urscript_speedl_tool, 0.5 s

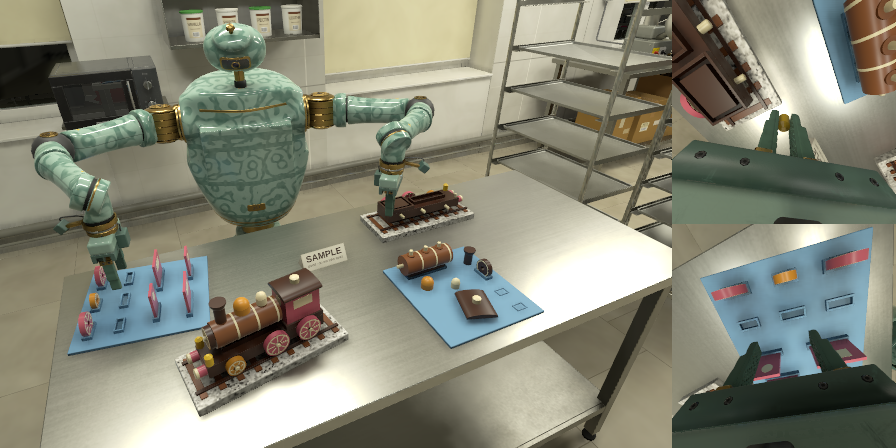R -515 612 796, 0 100 1, -26 -1 97, 67. L 143 600 1063, 0 100 0, -28 0 -96, 15. Base. Camera 719, -1 52 85, 100 1 0

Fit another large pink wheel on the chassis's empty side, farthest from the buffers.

speedl(in_tool([0.141, -0.122, 0.044, 0.00, 0.00, -0.02]), a=5) # right
rq_move(99) # right
speedl(in_tool([0.000, 0.000, 0.000, 0.00, 0.00, 0.00]), a=5) # left
rq_move(230) # left
set_base([0.000, 0.000, 0.000])
